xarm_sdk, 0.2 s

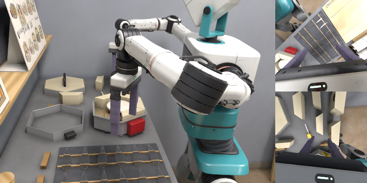R 410 -398 1011, -1 1 -100, -100 6 1, 58. L 360 220 1077, 0 -1 -100, 35 94 -1, 128. Base. Camera 342 937 1493, -2 -92 -40, -100 -1 7
right.set_servo_cartesian([410.5, -398.1, 1010.5, 179.6, 0.6, -93.2])
right.set_gripper_position(387)
left.set_servo_cartesian([359.7, 219.9, 1076.8, -179.7, 0.1, 159.3])
left.set_gripper_position(847)
base.move(0.0, 0.0, 0.0)

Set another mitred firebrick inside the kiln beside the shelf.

right.set_servo_cartesian([419.6, -442.5, 986.5, 179.8, -0.1, -87.2])
left.set_servo_cartesian([359.9, 219.8, 1076.7, -179.7, 0.0, 159.3])
base.move(-0.2, 0.0, 0.0)
